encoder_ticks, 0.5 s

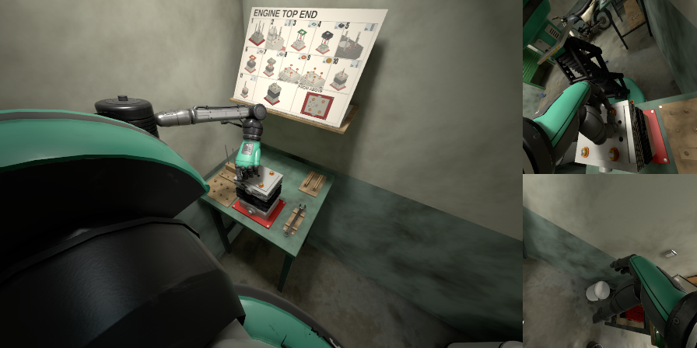R joints 18 73 28 112 77 -103 14, 377 -440 493, 0 0 -100, 100 0 0, 96, tips 15 -12 123, 21 106 124, 4 106 125, -13 107 122, -28 104 102. L joints 61 72 -73 88 108 -105 -135, 337 394 188, 0 -1 -100, 87 49 0, 2, tips 18 -34 106, 18 -58 109, 6 -45 63, -10 -43 56, -22 -42 51. Torso joints 406. Base. Head 43 45. Camera 63 55 641, 51 48 -71, 68 -73 -1
2253,2874,2367,3327,2929,875,2206,96,15,-12,123,21,106,124,4,106,125,-13,107,122,-28,104,102,2744,2866,1212,3045,3274,856,512,2,18,-34,106,18,-58,109,6,-45,63,-10,-43,56,-22,-42,51,406,0,0,2048,2537,2559

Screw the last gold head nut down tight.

2253,2874,2367,3327,2929,875,2206,96,15,-12,123,21,106,124,4,106,125,-13,107,122,-28,104,102,2744,2866,1212,3045,3274,857,512,11,18,-29,106,17,-66,108,6,-44,68,-10,-42,60,-22,-41,54,406,0,0,2048,2538,2559
